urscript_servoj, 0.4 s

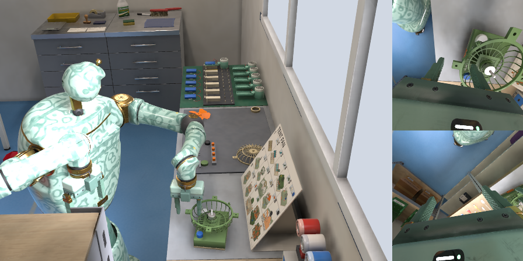R joints 147 61 -103 125 -101 123 -159, 379 -260 277, 0 0 -100, 0 100 0, 110. L joints 97 15 -82 84 124 -119 42, 542 38 99, 1 1 -100, 92 38 1, 62. Torso joints 229. Base. Camera 1203 -938 1113, -46 73 -50, 86 52 -3
servoj([2.5671, 1.0641, -1.8041, 2.1730, -1.7616, 2.1527, -2.7780]) # right
rq_move(0) # right
servoj([1.6954, 0.2540, -1.4263, 1.4648, 2.1571, -2.0822, 0.7251]) # left
rq_move(110) # left
set_torso([0.229])
set_base([0.000, 0.000, 0.0000])

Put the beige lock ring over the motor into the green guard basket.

servoj([1.7686, 0.2697, -1.4323, 1.4753, 2.2516, -2.1181, 0.7536]) # left
set_base([0.000, 0.000, 0.0004])
